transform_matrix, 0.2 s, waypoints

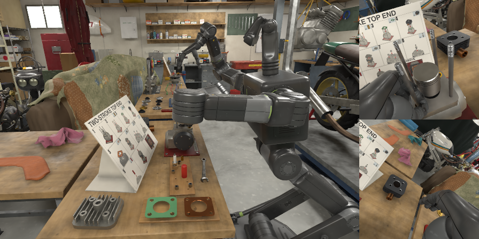R 365 -373 378, 0 0 -100, 100 0 0, 96, tips 15 -12 123, 21 106 124, 4 106 125, -13 107 122, -28 104 102. L 364 -77 133, 7 -38 -92, -99 -11 -3, 0, tips 21 -44 122, 22 -49 124, 7 -45 63, -10 -43 56, -22 -42 51. Base. Camera 370 893 499, 4 -94 -33, -100 -4 -2
right matrix: -0.001 1.000 0.000 0.365 1.000 0.001 0.000 -0.373 0.000 0.000 -1.000 0.378; gripper: 0.096; thumb: 0.015 -0.012 0.123; index: 0.021 0.106 0.124; middle: 0.004 0.106 0.125; ring: -0.013 0.107 0.122; little: -0.028 0.104 0.102
left matrix: 0.090 -0.994 0.065 0.364 -0.919 -0.108 -0.380 -0.077 0.384 -0.026 -0.923 0.133; gripper: 0.000; thumb: 0.021 -0.044 0.122; index: 0.022 -0.049 0.124; middle: 0.007 -0.045 0.063; ring: -0.010 -0.043 0.056; little: -0.022 -0.042 0.051
base: 0.000 0.000 0.000

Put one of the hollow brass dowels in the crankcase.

right matrix: -0.001 1.000 -0.001 0.366 1.000 0.001 0.000 -0.373 0.000 -0.001 -1.000 0.378
left matrix: 0.098 -0.993 0.061 0.365 -0.923 -0.114 -0.367 -0.072 0.371 -0.020 -0.928 0.133; thumb: 0.016 -0.042 0.121; index: 0.018 -0.048 0.122; middle: 0.007 -0.044 0.067; ring: -0.010 -0.042 0.059; little: -0.021 -0.041 0.053
base: 0.000 0.000 -0.001
